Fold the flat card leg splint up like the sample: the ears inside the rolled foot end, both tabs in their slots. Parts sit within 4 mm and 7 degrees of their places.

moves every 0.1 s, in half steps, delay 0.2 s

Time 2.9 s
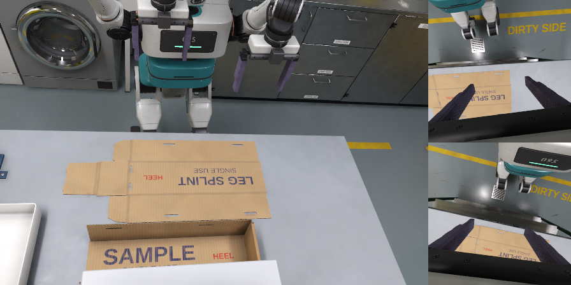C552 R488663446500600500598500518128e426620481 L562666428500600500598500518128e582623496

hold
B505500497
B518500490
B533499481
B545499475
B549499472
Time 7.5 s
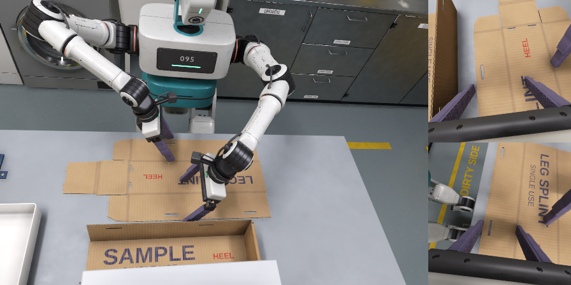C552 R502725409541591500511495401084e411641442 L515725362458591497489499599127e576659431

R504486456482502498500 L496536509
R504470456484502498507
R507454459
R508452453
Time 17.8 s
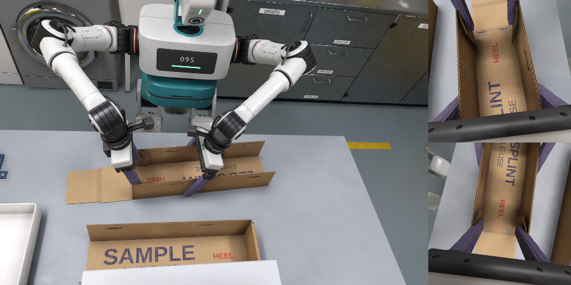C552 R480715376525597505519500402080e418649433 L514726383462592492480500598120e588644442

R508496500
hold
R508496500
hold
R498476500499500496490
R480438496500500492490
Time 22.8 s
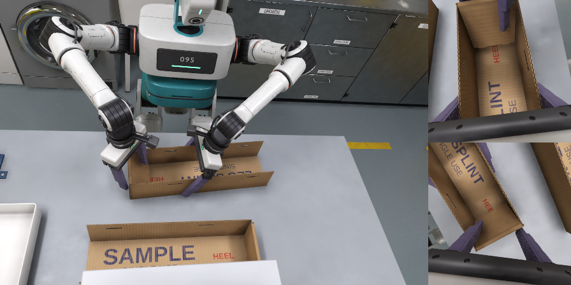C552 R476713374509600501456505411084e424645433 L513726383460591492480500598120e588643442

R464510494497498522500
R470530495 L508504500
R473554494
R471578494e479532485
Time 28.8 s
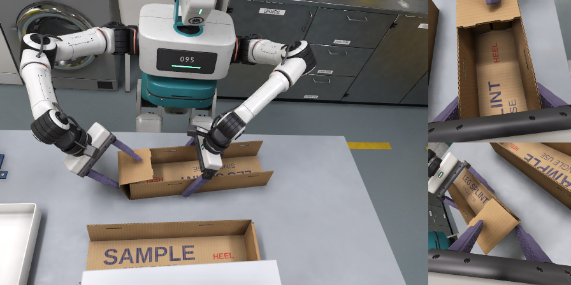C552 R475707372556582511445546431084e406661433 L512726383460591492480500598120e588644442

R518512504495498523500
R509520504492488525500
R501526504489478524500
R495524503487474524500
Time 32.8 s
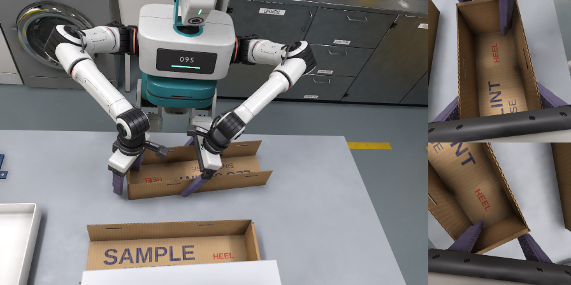C552 R473720374490600498459494409084e427648429 L512726383459591492480500598120e588644442

R488414497497500514500
R475452494
R465496492
R473520494e483500502
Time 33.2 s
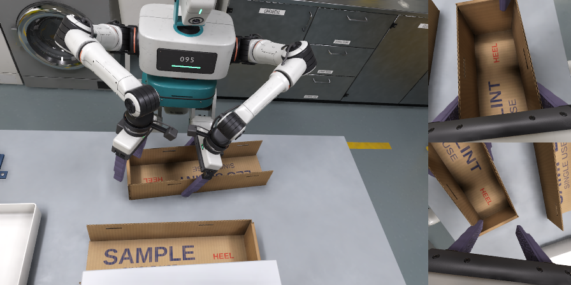C552 R472701373484599496460490409084e434642432 L512726383459591492480500598120e588644442

R490528498
R500530500
R502538498
R500538498
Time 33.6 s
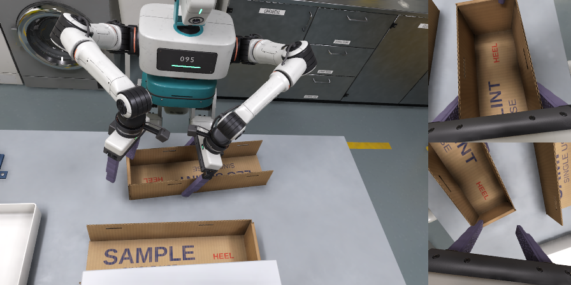C552 R468703373484599496460490409084e431641433 L512726383459591492480500598120e588644442

hold
hold
R504512499499500496500
R514490501501500488460
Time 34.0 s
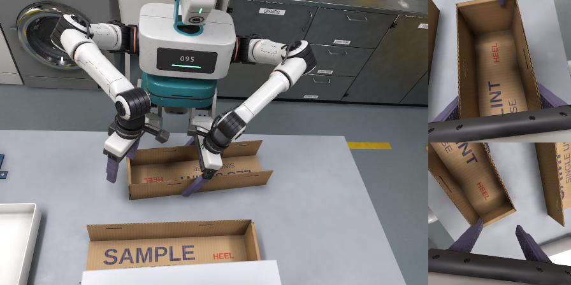C552 R468704373484599498460492409083e431642432 L512726383459591492480500598120e588644442

R538484513499500477460
R559490521500500471460
R577504521505500470500
R586518519507500469460 L502504500500500498510
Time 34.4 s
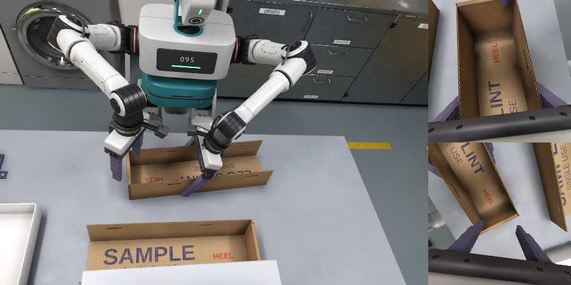C552 R474702375497600499459498409084e429643432 L512726383459591492480500598120e588644442

R569548513507500467460e476528489
R543578508507500467460
R528592504506500471460
R518586502504500472460
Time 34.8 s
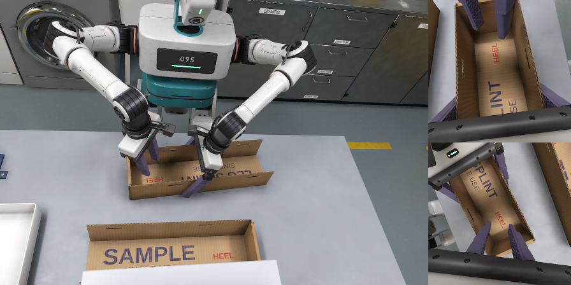C552 R490709378520598504460512409044e426647431 L513726383459591492480500598128e588643442

R510568500502500480473
R504550501 L502498500
R502526500500500498500 L516466503
L531426507
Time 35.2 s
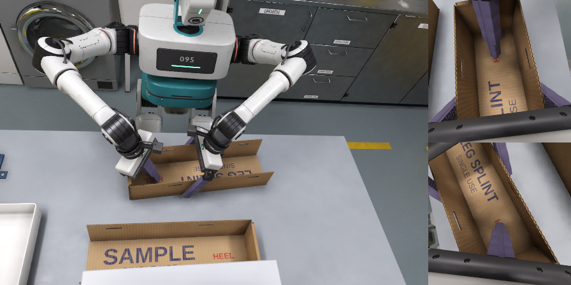C552 R493725379536593507463521409000e417658428 L513726383460591492480500598128e588643442

L542398505
L544394506
L544396506e517472536
R492516500 L543400508e511472533
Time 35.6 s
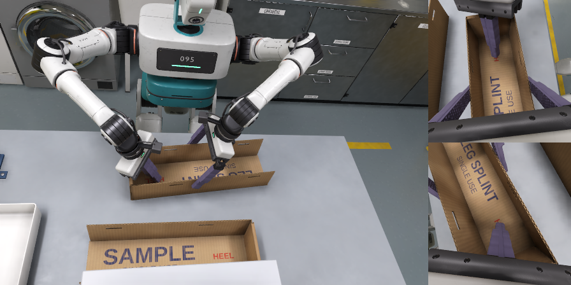C552 R494725379538592506464521409000e416659428 L520710384460591492480500598128e593639447

R482478500 L536416506
R472434498e499470514 L526442504
R467400493e500460520 L518458504
R462398494500500500540 L513472505
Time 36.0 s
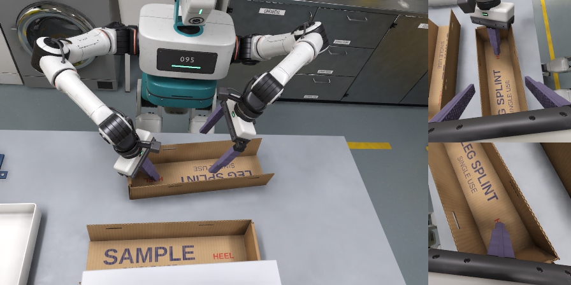C552 R492722379537593507463522409000e415659428 L528690386460591492480500598128e596634454

R459402493500500500540 L506488501
R457408490500500500540
R461420491500500502540
R468438495502500502540
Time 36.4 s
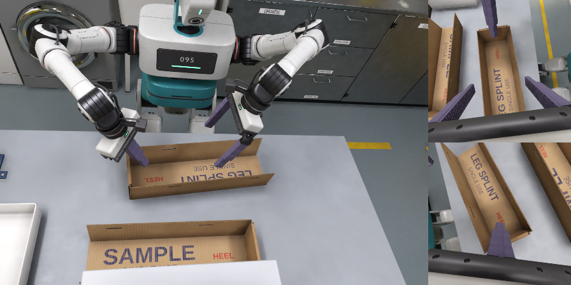C552 R484702377537593507463521409000e415651432 L530685386460591492480500598128e597633456

R484466498502500500540
R496490499500500500540
R500500500500500500540
R500502500500500500540
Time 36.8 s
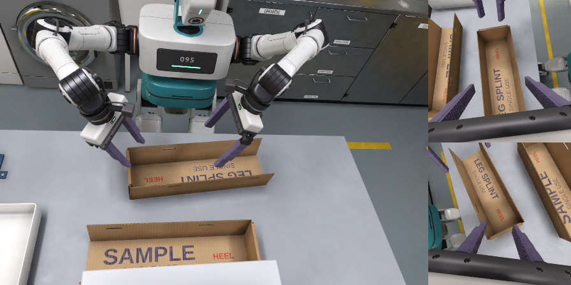C552 R477688376537593507463522410075e417648434 L530685387460591492480500598128e597633455

R500502500500500500524
hold
hold
hold
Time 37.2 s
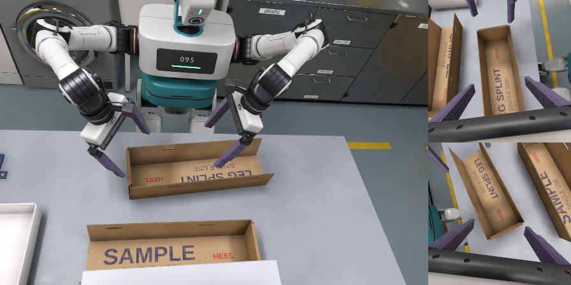C552 R477688376537593507463522410128e417648434 L530685386460591492480500598128e597633455

hold
hold
hold
hold
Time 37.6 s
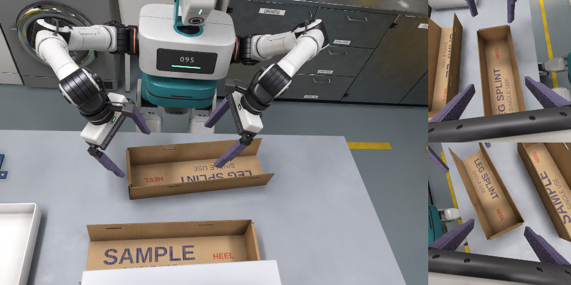C552 R477689376537593507463522410128e417648434 L530685386460591492480500598128e597633455

hold
hold
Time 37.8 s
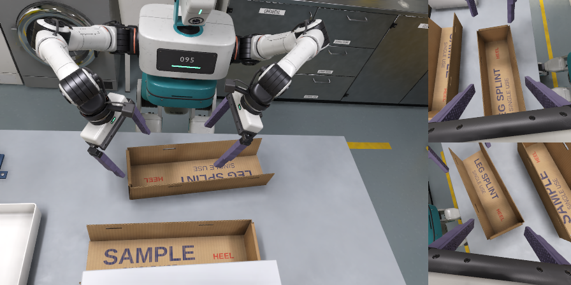C552 R477689376537593507463522410128e417648434 L530685386460591492480500598128e597633455

hold
hold
hold
hold
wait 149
done
